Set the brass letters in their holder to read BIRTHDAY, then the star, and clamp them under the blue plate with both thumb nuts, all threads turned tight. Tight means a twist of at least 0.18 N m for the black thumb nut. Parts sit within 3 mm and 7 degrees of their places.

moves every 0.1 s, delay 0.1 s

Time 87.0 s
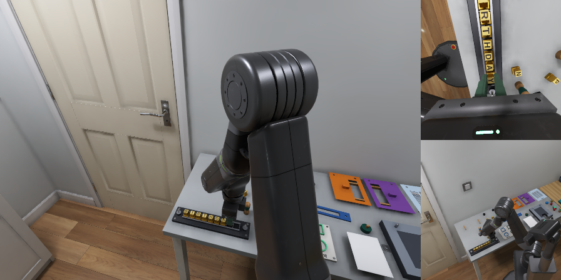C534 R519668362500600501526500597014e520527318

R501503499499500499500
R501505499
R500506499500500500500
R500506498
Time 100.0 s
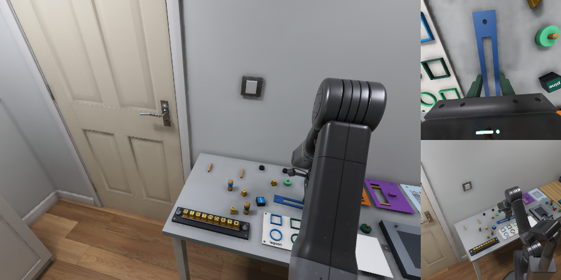C534 R597677385500600500534500594037e565544340

R500498499
R500495499
R500489499
R499475499
R497462498
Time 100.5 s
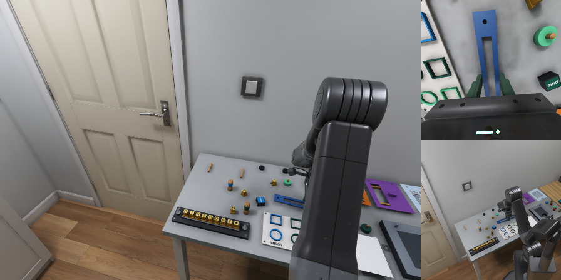C534 R597675385500600500534500594037e565543339

R490456497
R481458495500499500500
R466469493
R452482491500499500500
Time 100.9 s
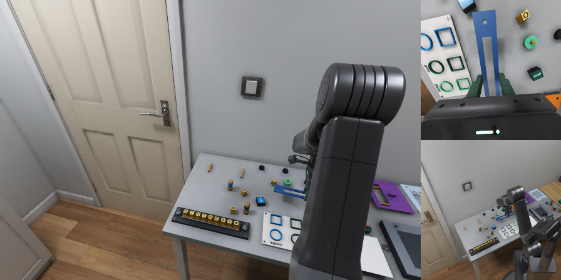C534 R593659384500600500534500594037e559534329

R442493489500498500500
R438497488
R437499488500499501500
R437499488500498501500
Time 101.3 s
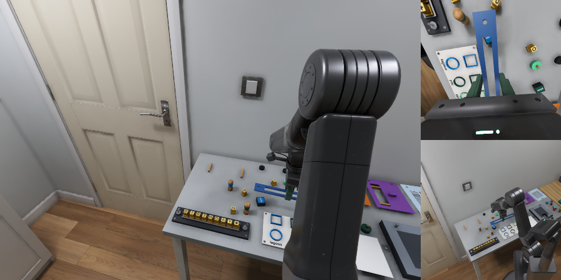C534 R574654381501600500532500595037e547527322

R437500488
R437500488500499500500
R437499488500499500500
R437499488500498501500
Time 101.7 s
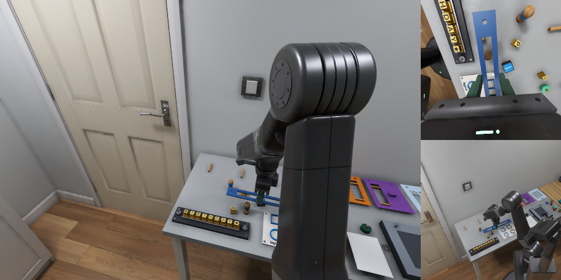C534 R547654376501600500530500595037e534525317

R437499488
R438500489500499501500
R440504489
R445510490500498500500
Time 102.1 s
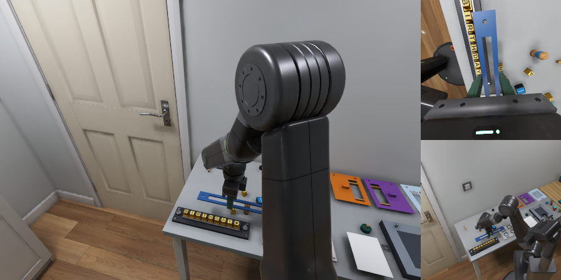C534 R516654371501600500528500596037e523524312

R458520493
R472528496500499501500
R486525498
R495515499
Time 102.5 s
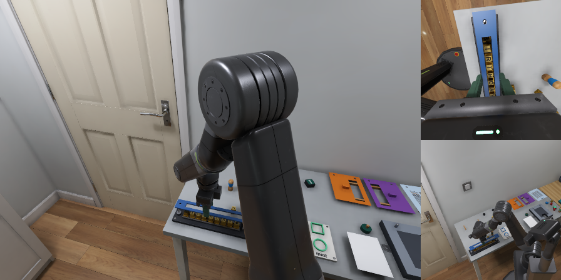C534 R498662368501600500526500596037e511528316

R500506499
hold
hold
hold
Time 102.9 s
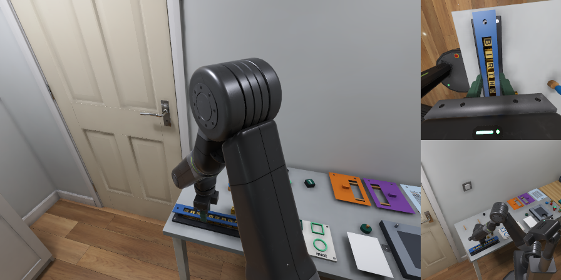C534 R496666368500600500526500597037e509531318

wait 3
R501500500
hold
hold
R501499499
hold
hold
R501500500
R501501500
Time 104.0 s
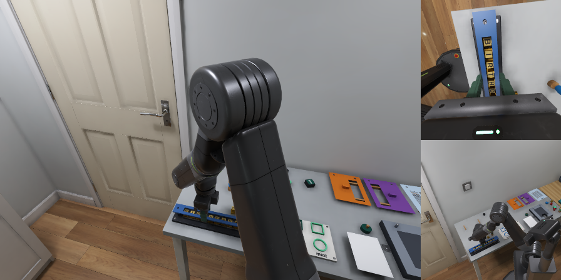C534 R497666368500600500526500597037e509531318

R501502500
R500502499
R500502499
R501504499
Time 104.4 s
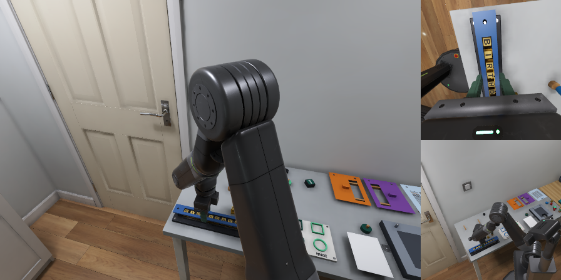C534 R496668368500600500526500596037e509531319

R501506499
R501507499
R500506500
R501505500
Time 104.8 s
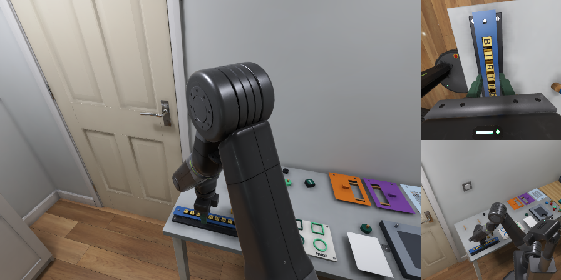C534 R497670368500600500526500597037e508533320

R501503500500500501515
R501501499
hold
hold
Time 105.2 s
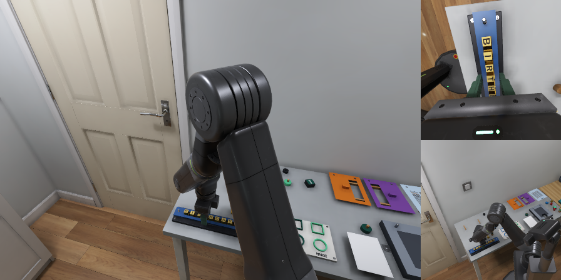C534 R497672368500600500526500596037e507533322

hold
hold
R500499500500500500488
R501496500
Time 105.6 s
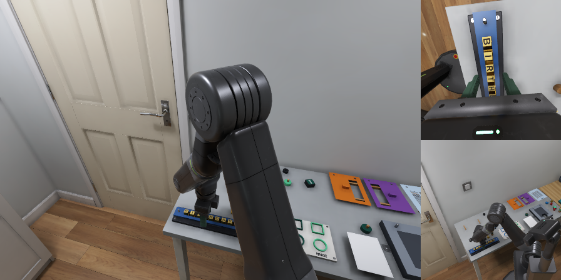C534 R497672368500600500526500596052e507533322

R503490501501497500500
R508477507501489500500
R515466515500480500500
R525465527500470500500
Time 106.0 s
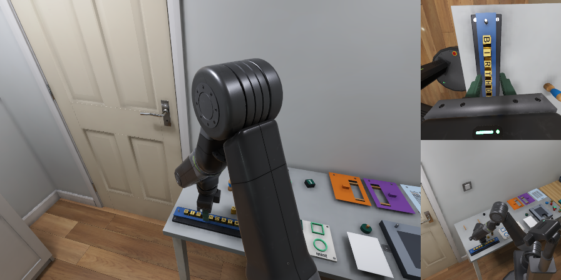C534 R498667369500600501519499598040e510531319

R534471536500462500500
R540483542500458499500
R542492544500456499500
R543498545500456500500
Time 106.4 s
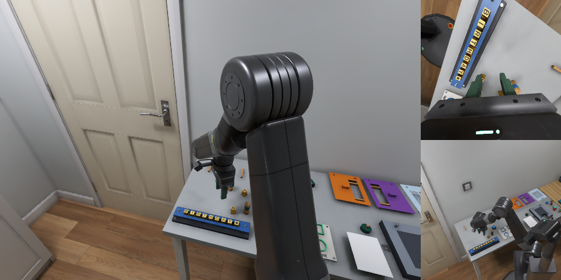C534 R513655386500600501461499592040e520529320

R543500546500456500500
R543500545500456499500
R543500545501456499500
R543499545501456500500
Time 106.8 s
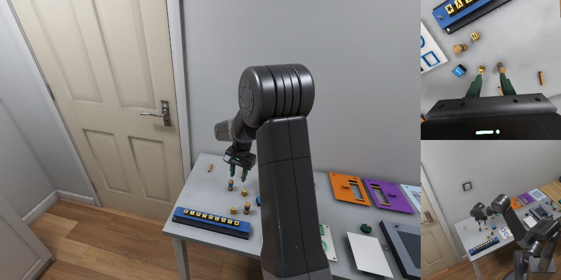C534 R529655403500600500417500556040e528536333

R542499545501456500500
R542500545501456500500
R542501544500456500500
R540505541500456499500
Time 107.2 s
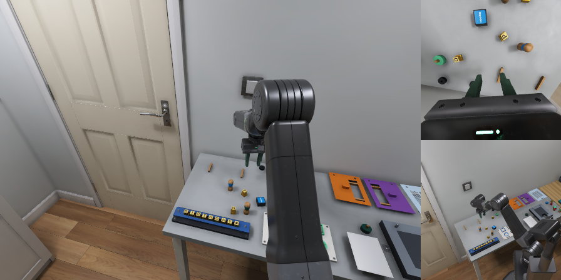C534 R550655425499600500401499487040e536546345

R535511537501459499500
R526521527501467500500
R517528517501476500500
R508523508501487500500
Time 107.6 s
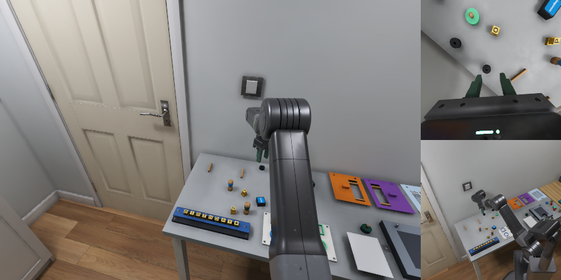C535 R563662439499600500422499438040e544561357

R502513502501495500500
R500505499
hold
hold
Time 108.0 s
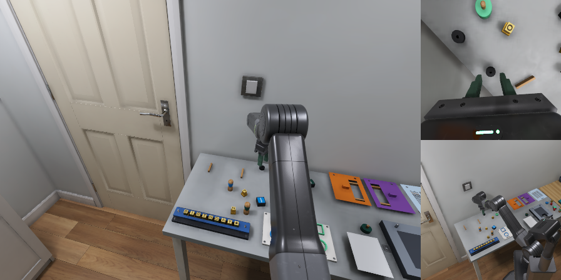C535 R565667441499600500427500431040e545566361

hold
hold
hold
R499498498
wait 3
R500499499500493499500
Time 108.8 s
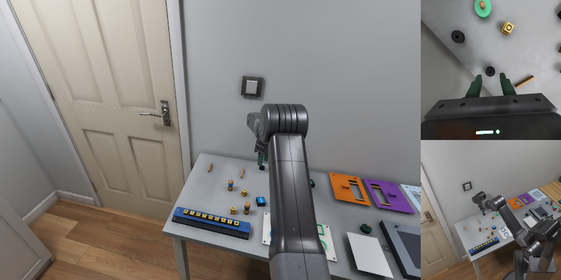C535 R564667441500600500427500432040e545566360

R500500499500487499500
R501505499500484500500
R501509499500485500500
R501512499500491500500
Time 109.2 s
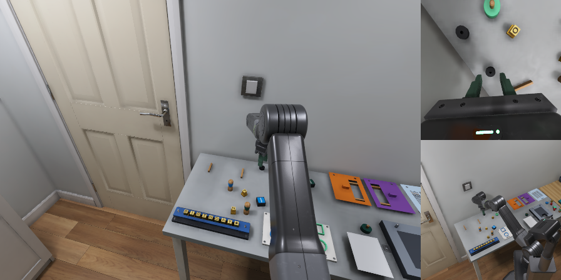C535 R565668441500600500439500421040e545566361

R500513499
R500512499
R500508499500500500460
R500503498
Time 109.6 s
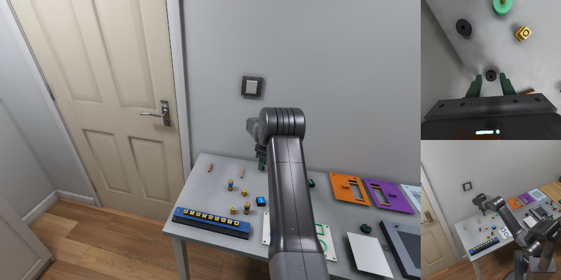C535 R565674441500600500445500416040e545570362

hold
R500499499
hold
hold
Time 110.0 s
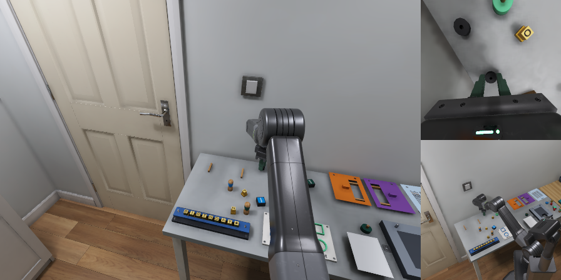C535 R565675441500600500445500416026e545570363

R500498499
R500494499
R500487498
R499473498500499500500
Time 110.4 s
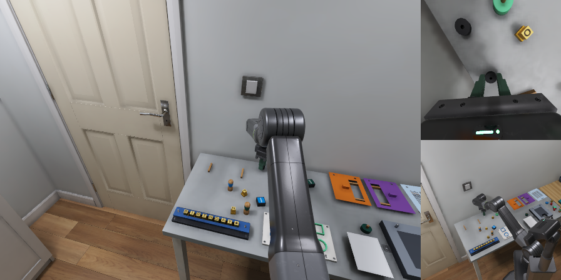C535 R565674441500600500445500416026e545570362

R497461497500497500500
R489456491500489500500
R479459484500479500500
R466471475500470500500
